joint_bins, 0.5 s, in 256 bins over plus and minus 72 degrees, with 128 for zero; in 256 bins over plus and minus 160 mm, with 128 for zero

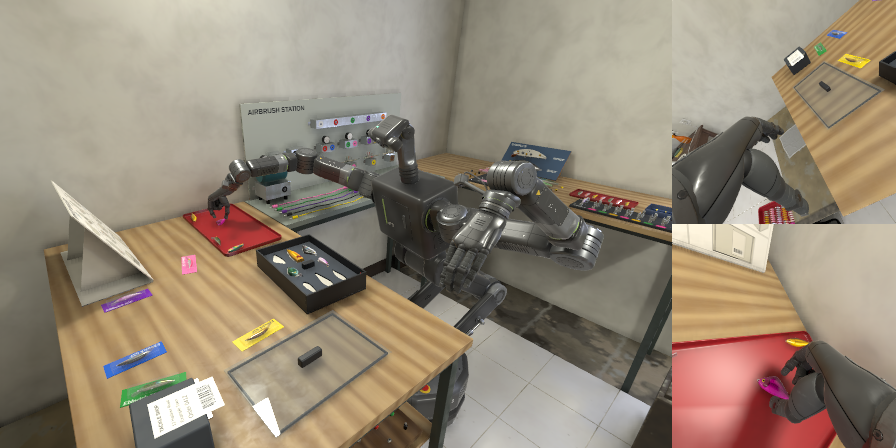R joints 128 60 -114 71 72 -66 55, 643 -527 41, 0 0 -100, 77 -64 0, 21, tips 15 21 124, 15 73 126, 6 43 74, -10 40 66, -21 39 60. L joints 80 105 -22 110 100 -94 22, 352 490 218, 0 0 -100, -98 -17 0, 96, tips 15 12 123, 21 -106 124, 4 -106 125, -13 -107 122, -28 -104 102. Torso joints 128. Base. Camera 911 929 625, -45 -79 -41, -87 49 0

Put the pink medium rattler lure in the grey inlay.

124 127 127 127 128 132 130 34 128 132 128 128 123 128 128 128 128 128 128 128 128 128 128 128 128 128 128 128 128 128 255 128 128 128 128 128 128 128 128 128 128 128 128 128 128 128 128 128 128 128
